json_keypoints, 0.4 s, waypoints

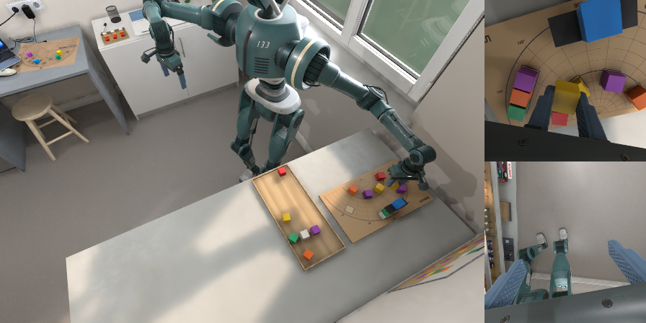R 348 -229 355, 0 0 -100, 0 -100 0, 110. L -19 687 96, 1 0 -100, 67 -75 1, 29. Base. Camera 763 606 1050, -37 -40 -83, -70 72 -3
{"right": {"points": [347.6, -229.2, 475.4, 347.7, -164.0, 355.5, 347.7, -294.0, 355.2]}, "left": {"points": [-20.2, 687.3, 215.7, -3.0, 669.1, 95.8, -35.5, 705.5, 95.5]}, "base": [0.0, 0.0, 0.000]}

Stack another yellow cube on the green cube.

{"right": {"points": [347.9, -229.2, 475.0, 347.9, -164.0, 355.1, 347.9, -294.0, 354.9]}, "left": {"points": [-101.0, 695.7, 205.3, -89.1, 679.9, 85.2, -112.9, 713.0, 85.4]}}
